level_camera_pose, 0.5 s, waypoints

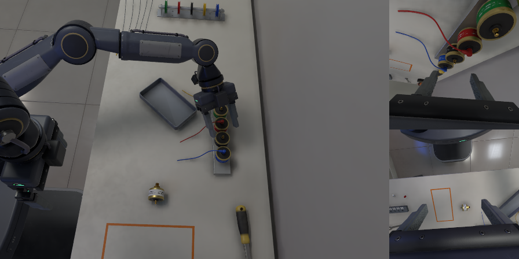R -225 556 192, 0 100 0, 2 0 100, 110. L 137 779 416, 33 71 -63, 89 0 46, 66. Camera 883, 6 88 46, 100 -7 0
R444639298500600500502500600110 L534695354533571437589500546066

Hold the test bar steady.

L535707352533571437589500546058
